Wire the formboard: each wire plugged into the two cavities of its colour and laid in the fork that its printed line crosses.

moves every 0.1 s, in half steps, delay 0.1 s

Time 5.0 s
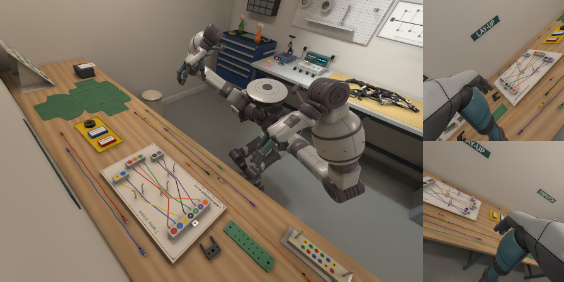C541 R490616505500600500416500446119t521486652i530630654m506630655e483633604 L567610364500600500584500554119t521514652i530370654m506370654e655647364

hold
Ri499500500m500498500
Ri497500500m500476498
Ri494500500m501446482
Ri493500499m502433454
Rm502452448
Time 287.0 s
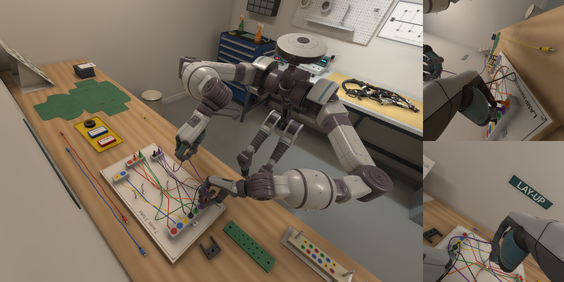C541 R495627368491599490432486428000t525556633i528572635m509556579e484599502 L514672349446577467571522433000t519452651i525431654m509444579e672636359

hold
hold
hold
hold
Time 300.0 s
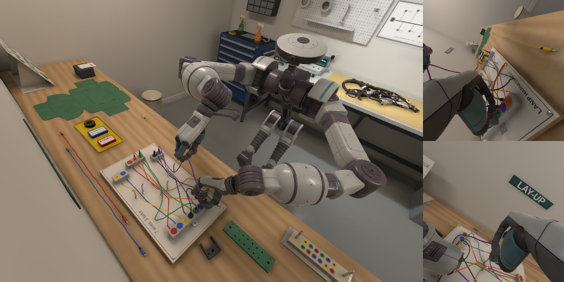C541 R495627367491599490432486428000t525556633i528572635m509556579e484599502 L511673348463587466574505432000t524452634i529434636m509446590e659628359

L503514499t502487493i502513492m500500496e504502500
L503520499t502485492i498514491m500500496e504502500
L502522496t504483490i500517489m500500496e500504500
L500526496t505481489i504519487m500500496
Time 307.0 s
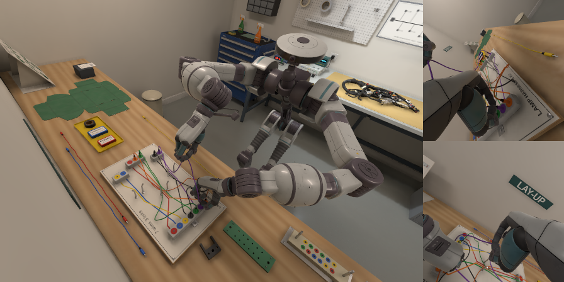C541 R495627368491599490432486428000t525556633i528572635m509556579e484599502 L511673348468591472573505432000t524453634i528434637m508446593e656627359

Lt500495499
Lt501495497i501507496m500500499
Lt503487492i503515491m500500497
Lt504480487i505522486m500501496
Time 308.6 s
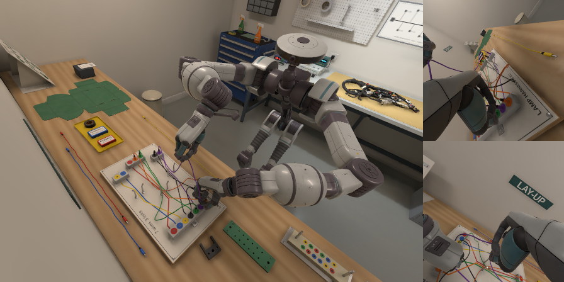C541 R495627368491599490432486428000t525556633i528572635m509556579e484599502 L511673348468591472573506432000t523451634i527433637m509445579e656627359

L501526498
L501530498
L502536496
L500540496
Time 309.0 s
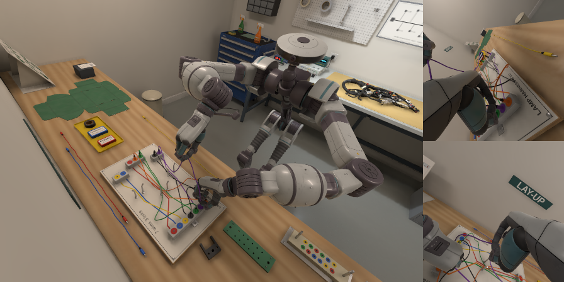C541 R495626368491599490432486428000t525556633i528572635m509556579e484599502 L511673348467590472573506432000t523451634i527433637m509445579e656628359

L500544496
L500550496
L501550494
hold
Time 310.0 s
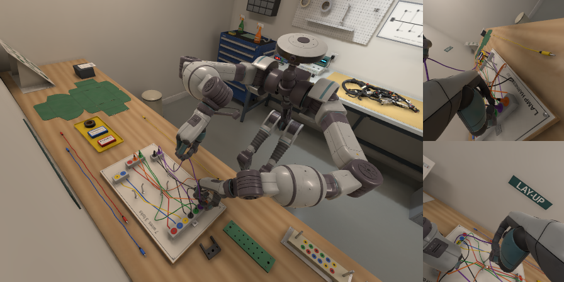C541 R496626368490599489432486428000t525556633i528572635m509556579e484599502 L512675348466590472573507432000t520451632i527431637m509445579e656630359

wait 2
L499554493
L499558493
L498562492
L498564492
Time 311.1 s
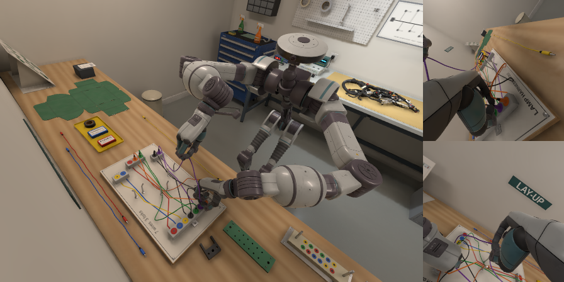C541 R496626368490599489432486428000t525556633i528572635m509556579e484599502 L512675348467590473573507432000t520451632i527431636m509445579e656629359

L502498496t503512502i499490499m500502510
L501488498t503514503i499489500m500500505
L502478501t501508502i499492501m500500508
L510466512501500498500i500498500m500499507
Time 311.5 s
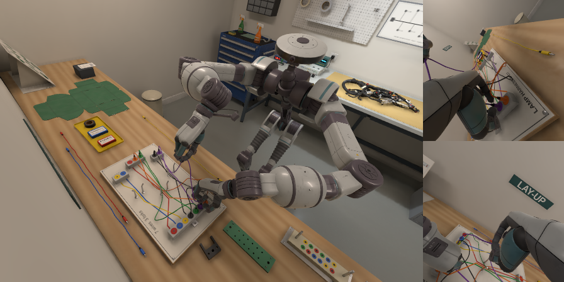C541 R495627367491599490432486428000t525556633i528572635m509556579e484599501 L512674347468591473573506432009t524463634i526420635m509446589e656628359

L516454520505500496500m500499504
L520450522506500494500t500499499i500501500m500499500e511470497
L517460518505502496500e506470497
L510476510504502497500m500500499e505482498
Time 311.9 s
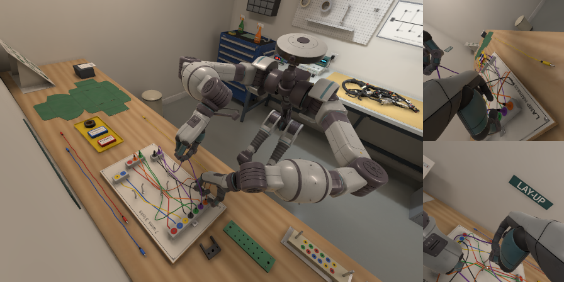C541 R495627367491599490432486428000t525556633i528572635m509556579e484599502 L515665351470592475574505432011t524464633i526420635m509445594e659622358

Le500498500
hold
L498502499
L500500500
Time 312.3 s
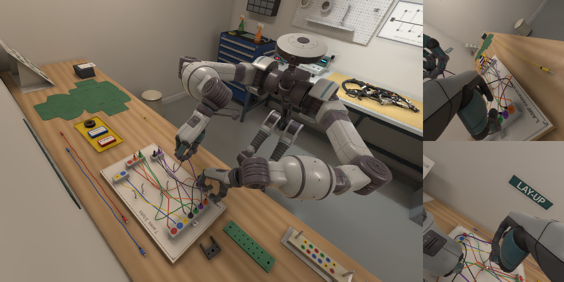C541 R495627367491599490432486428000t525556633i528572635m509556579e484599502 L516663352471593476573506432010t524463633i526420635m509445593e659622358

hold
L498502499
L496508495
L492516494
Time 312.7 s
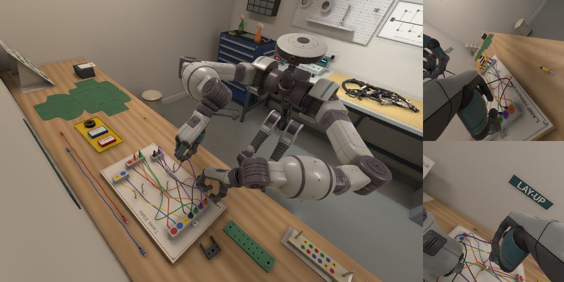C541 R495627367491599490432486428000t525556633i528572635m509556579e484599502 L516663352471593476573506432010t524463633i526420635m509445593e658622358

L489524492
L487526491
L487524491
L489520492
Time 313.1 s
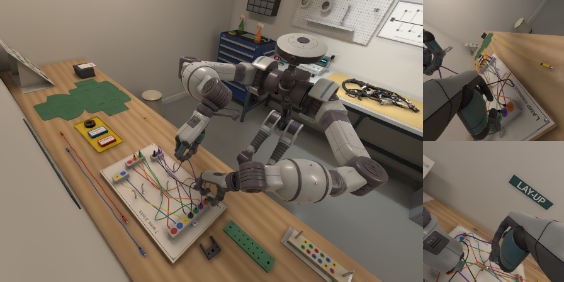C541 R495627367491599490432486428000t525556633i528572635m509556579e484599502 L514668350471593477573506432010t524463633i526420635m509445593e656625359

L490518493
L493516492
L494514494
L495512497
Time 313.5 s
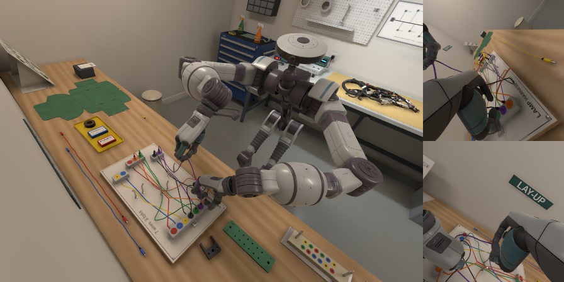C541 R495627367491599490432486428000t525556633i528572635m509556579e484599502 L512671348471593477573506432010t524463633i526420635m509445593e654627359

L495510497
hold
hold
hold
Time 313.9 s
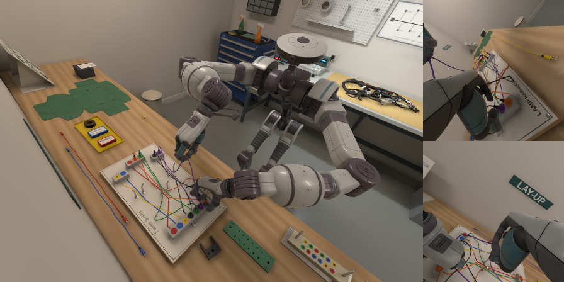C541 R495627367491599490432486428000t525556633i528572635m509556579e484599502 L511673348471593476573506432010t524463633i526420635m509445593e653628359

Lt500498500i500503500
Lt500496500i501505500
hold
Lt500497500i501505500
Lt500498500i500505500
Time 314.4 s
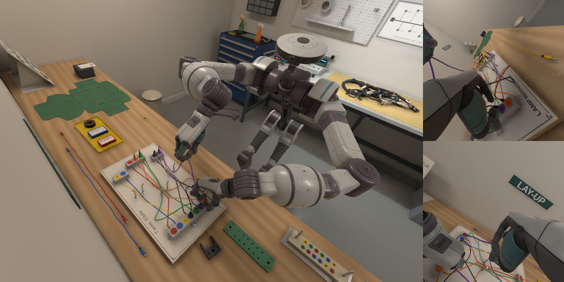C541 R495627367491599490432486428000t525556633i528572635m509556579e484599502 L511673348471593476573506432004t525460633i527425635m509445593e653628359

Lt500498500i500505500
Lt499497500i500505500
Lt500496500i501505500
Lt500496500i501505500
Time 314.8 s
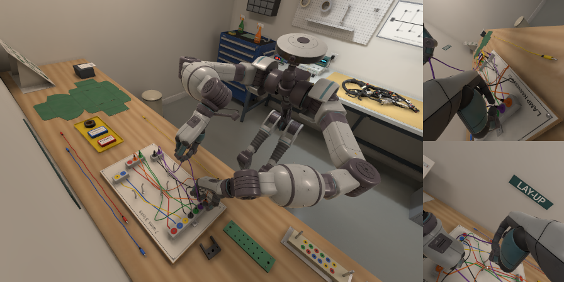C541 R495627367491599490432486428000t525556633i528572635m509556579e484599502 L511673348471593476573506432000t524457633i527431635m509445593e653628359

Lt500496500i500505500
Lt500496500i500501500
Lt500496500i500499500
Lt500495500
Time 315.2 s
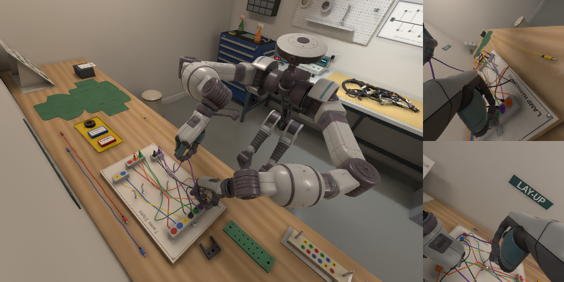C541 R495627367491599490432486428000t525556633i528572635m509556579e484599502 L511673348471593476573506432000t524453634i528434636m509445593e653628359

Lt500495500
Lt500495500
Lt501493495i501509495m500500498
Lt503485490i503517490m500501496
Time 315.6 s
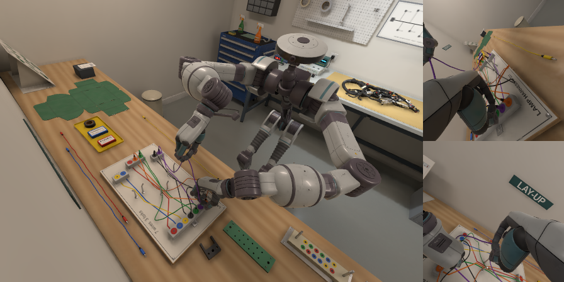C541 R495627367491599490432486428000t525556633i528572635m509556579e484599502 L511673348471593476573506432000t524450634i527432636m509445593e653628359

Lt504478485i505523485
Lm500500496
Lm500500496
Lm500500496
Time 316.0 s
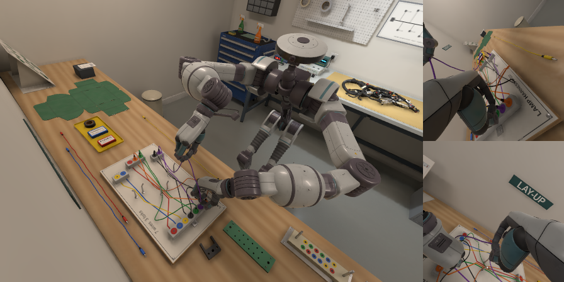C541 R495627367491599490432486428000t525556633i528572635m509556579e484599502 L511673348471593476573506432000t524451634i528433636m509446588e653628359

Lm500500496
hold
Lt503480487i504519487
L500502500t502492494i502507493m500500503
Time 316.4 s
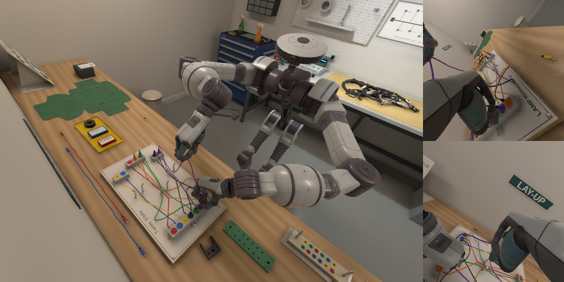C541 R495627367491599490432486428000t525556633i528572635m509556579e484599502 L511673348471593476573506432000t524451634i528433636m509446584e653628359

Lt500507499i499493498m500500507
L501502503t500513501i498488499m500499508
L501496503t500515502i498486500m500500506
L502490501t500509500i499492501m500500503
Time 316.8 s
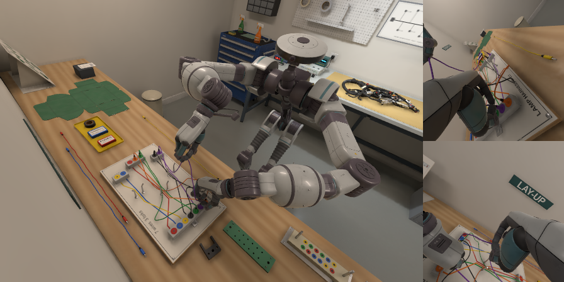C541 R495627367491599490432486428000t525556633i528572635m509556579e484599502 L511673348471593476573506432004t524459634i527425635m509445591e653628359

L504484505t500502499
L510482512i500501500e511482497
L522468523i500501500
L538444536
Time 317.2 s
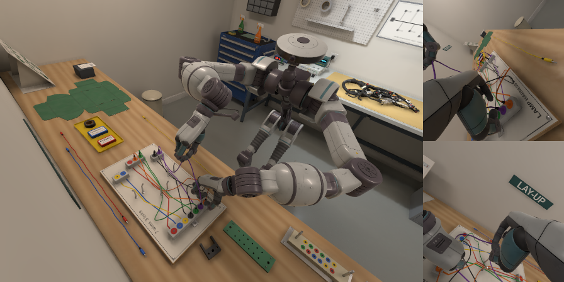C541 R495627367491599490432486428000t525556633i528572635m509556579e484599502 L513670350471593476573506432011t524464633i526420635m509446593e656625359

L554422531
L564408512e559458495
L573406482499500502500
L581416459496498507500
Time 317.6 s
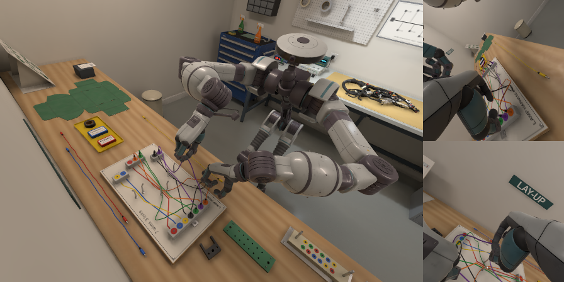C541 R495627367491599490432486428000t525556633i528572635m509556579e484599502 L524653354470592475573505432010t524464633i526420635m509446593e668617358

R505506491 L587432442492498514500e593490504
R512514477503500499500 L593446436490498519500e606498509
R527530453506500497500 L589460439486498522500e608504514
R540548426508500493500 L578474447487498520500
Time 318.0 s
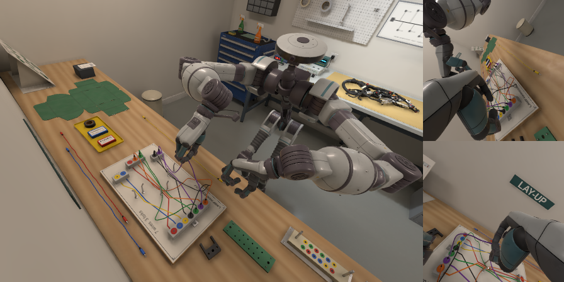C541 R496629365491599491432487427000t525556633i528572635m509556579e487600497 L541639343461587469573509433010t524464633i526420635m509446593e689616359

R545556415509500491500 L556480459490500515500
R540564426509500491500 L536490471494500511500
R524556451 L516496486
R508544481501500498500
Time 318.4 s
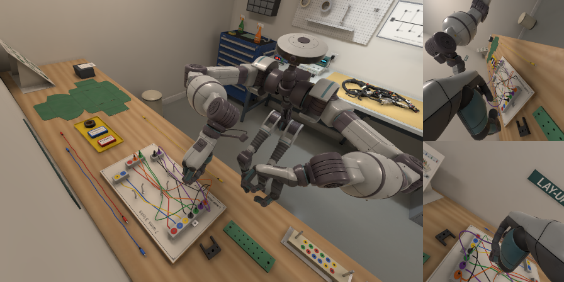C541 R505640349497600498432496427000t525556633i528572635m509556579e495604481 L552636334452580463573512432010t524464633i526420635m509446593e700618362

R497526501 L501498503
R494512506
R499502502
hold
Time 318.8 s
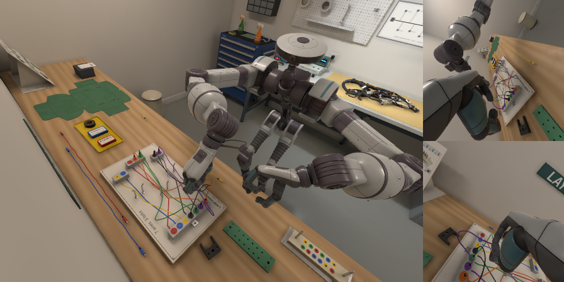C541 R505645349498600497432497427000t525556633i528572635m509556579e495606481 L552635335452580463573512432010t524464633i526420635m509446593e700618362

hold
hold
hold
hold
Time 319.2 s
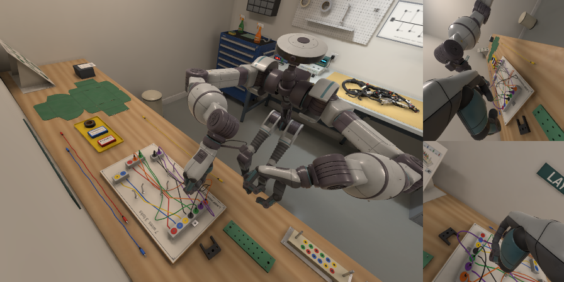C541 R505645348498600497432496427000t525556633i528572635m509556579e495606481 L552635334452580463573512432010t524464633i526420635m509446593e700618362

hold
R500510509 L500500500499500502500
R497520519
R493530530
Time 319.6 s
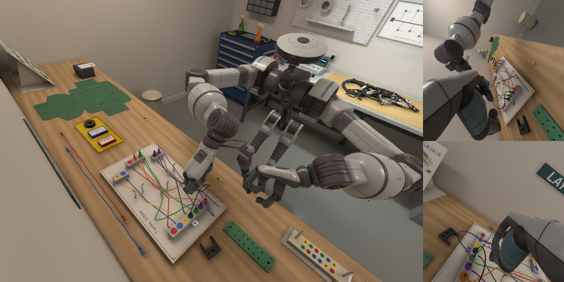C541 R505646350498600497432496427000t525556633i528572635m509556579e494607483 L552635334452579463573513432010t524464633i526420635m509446593e700618362

R493532535
R495530531
R498522521
R499510511 L501500498
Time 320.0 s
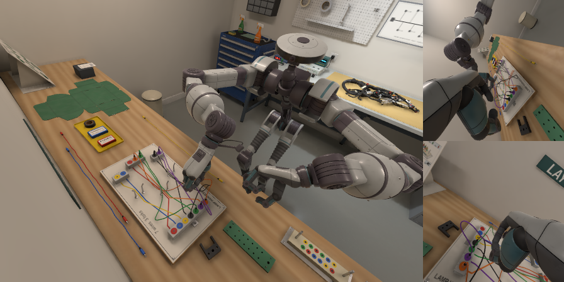C541 R504652356498600497432496427000t525556633i528572635m509556579e490610489 L552635335452579463573512432010t524464633i526420635m509446593e700618362

hold
R500500500
hold
hold
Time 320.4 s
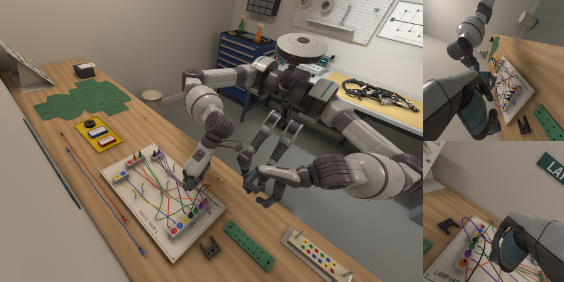C541 R504653357498600497432496427000t525556633i528572635m509556579e490610489 L552635334452579463573513432010t524464633i526420635m509446593e700618362

R509502509
R516504520
R524508531
R525512538
R519520537
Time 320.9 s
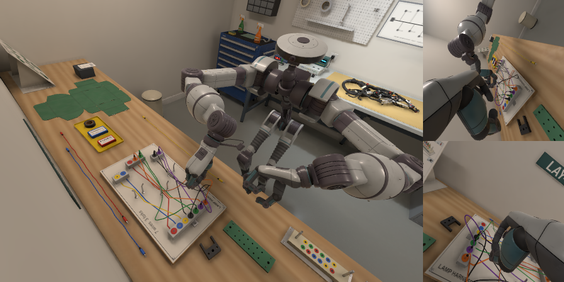C541 R508654361497600497432496427000t525556633i528572635m509556579e488611493 L552635334452579463573513432010t524464633i526420635m509446593e700618362

R508524532
R501524523
R500518513
R499510506
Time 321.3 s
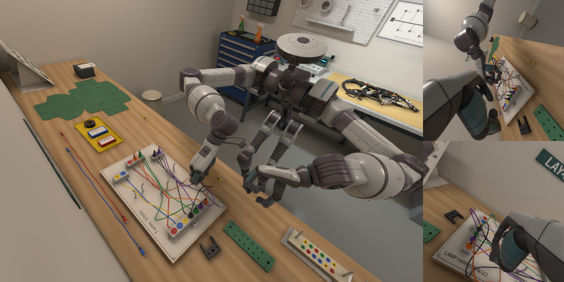C541 R510659368498600497432496427000t525556633i528572635m509556579e485613497 L552635335452579463573513432010t524464633i526420635m509446593e700618362

hold
hold
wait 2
R500514504
R499528511
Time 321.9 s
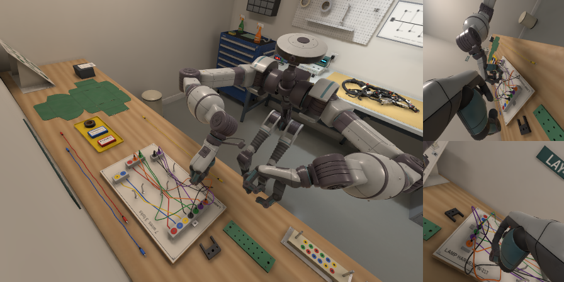C541 R509660368498600497432497427000t525557633i528572635m509556579e485614497 L552635334452579463573512432010t524464633i526420635m509446593e700618362

R499544515
R500550516
R501552514
R501546512
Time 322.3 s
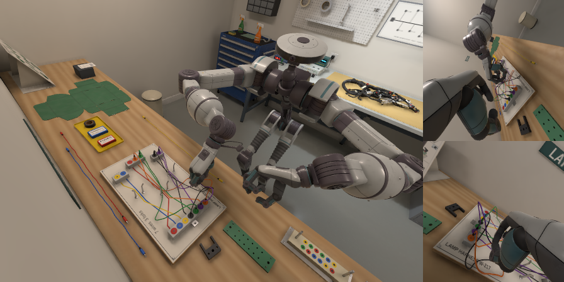C541 R509669371498600498432497427000t525557633i528572635m509556579e484619500 L552635335452579463573513432010t524464633i526420635m509446593e700618362

R499538506
R499530506t503520486
R501516503t501510492i502488492m500499503
Rt499490498i499503498m500500507
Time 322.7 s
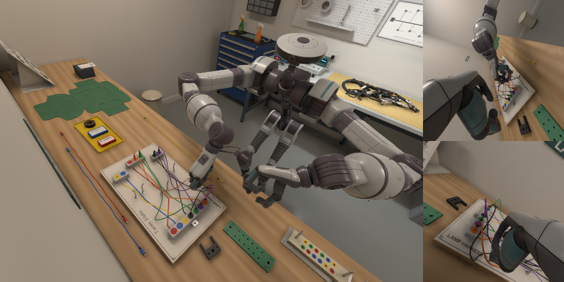C541 R509676373498600498432497427000t525557633i528572635m509556579e483622501 L552635334452579463573513432010t524464633i526420635m509446593e700618362

Rt499476501i498513500m500497510
R500500500t499472503i497516501m500499511
Rt500480503i498512502m500500507
Rt500493500m500501504
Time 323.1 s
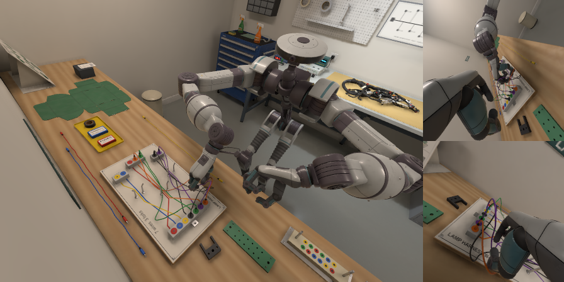C541 R509676372498600497432497427016t524533634i526585635m509553591e483622501 L552635334452579463573512432010t524464633i526420635m509446593e700618362

hold
Rt499500499
Rt499500499
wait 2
R500498500
R500496500
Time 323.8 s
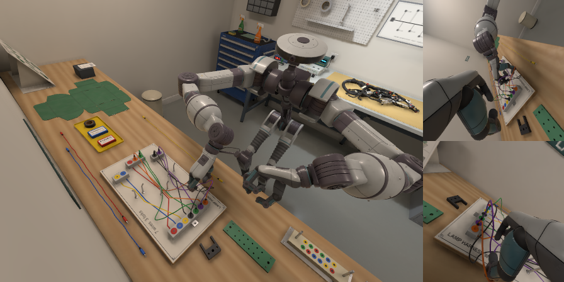C541 R509676372498600498432497427020t524530633i525587635m509554593e483622501 L552635334452579463573512432010t524464633i526420635m509446593e700618362

R500492500t500499500
R500488500
R500482500
R500474500
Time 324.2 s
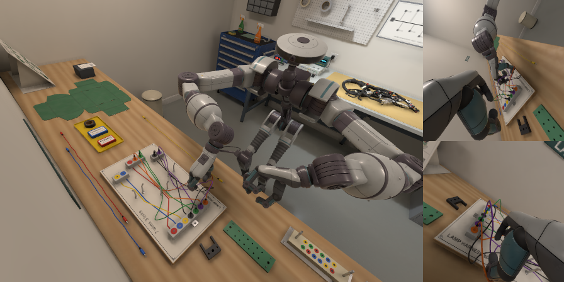C541 R509674372498600497432497427021t524530633i525587635m509554593e483621501 L552635334452579463573512432010t524464633i526420635m509446593e700618362

R499462502
R496434503
R488412510t500501500i500498500
R460416528t500504500i500495500
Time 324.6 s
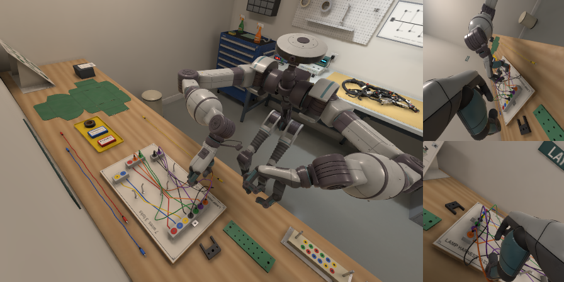C541 R508661373498600497432496427020t524530633i525587635m509554593e483615502 L552635334452579463573513432010t524464633i526420635m509446593e700618362

R427442552
R401474567t500504500i501495500
R392498574i501495500
R392512574t500502500i501495500
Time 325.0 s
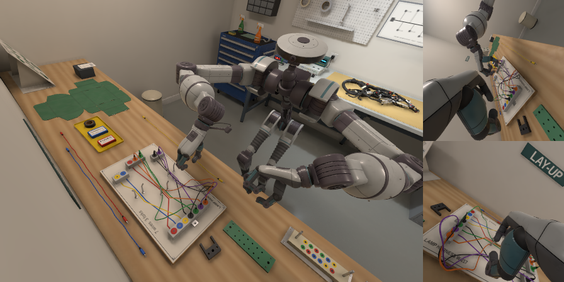C541 R491654386498600497432496427013t524534633i526580635m509554593e477612518 L552635335452579463572513432010t524464633i526420635m509446593e700619362

R399510571t500502500i500495500
R413508560t500503500i500495500
R430506551t500503500i500495500
R452506535t500503500i501495500
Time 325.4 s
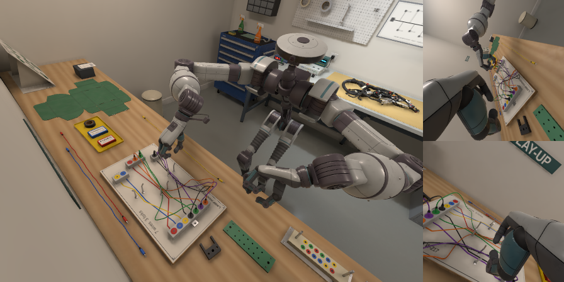C541 R472656399498600497432496427006t524537633i527574636m509554593e474614534 L552635335452579463573513432010t524464633i526420635m509446593e700618362

R468504522t500503500i501495500
R486502509t500504500i501495500
Rt500504500i500495500
Rt500505500i500496500
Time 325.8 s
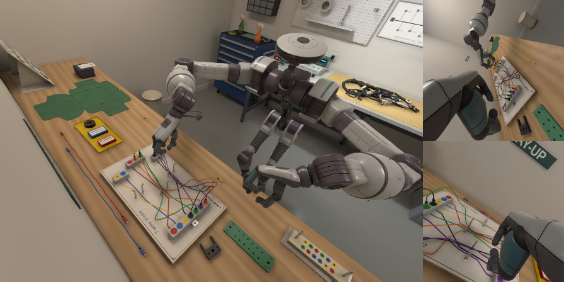C541 R468656402498600497432496427000t524541633i528568636m509554593e473615538 L552635334452579463573513432010t524464633i526420635m509446593e700618362

R501500498t500505500i500497500
Rt500505500
Rt500505500
Rt500505500
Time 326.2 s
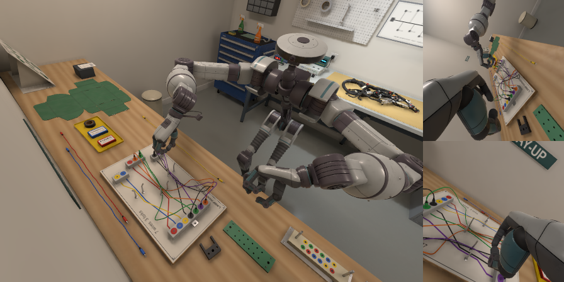C541 R468656401498600497432496427000t524547634i528565636m509554593e473615537 L552635334452579463573512432010t524464633i526420635m509446593e700618362

Rt500505500
Rt500502499i500497499m500500498
R498502499i501497498m500500496
R498504499
R496510498m500500496
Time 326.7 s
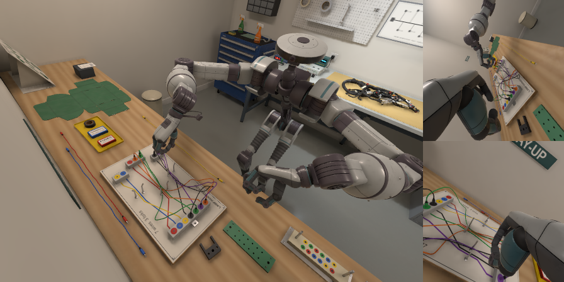C541 R468656401498600497432496427000t524549634i528565636m509554590e473615537 L552635334452579463573512432010t524464633i526420635m509446593e700618362

R495514497t501502499i500498499m500500497
R493518496m500500497
R493518496e500500500
R493516496
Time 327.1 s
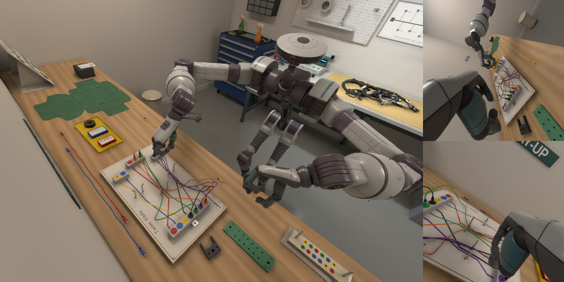C541 R467659401498600497432497427000t524548633i528565635m509554586e474616537 L552635334452579463573512432010t524464633i526420635m509446593e700618362

R494512494
R497512496
R498510499
R498520499t500501499
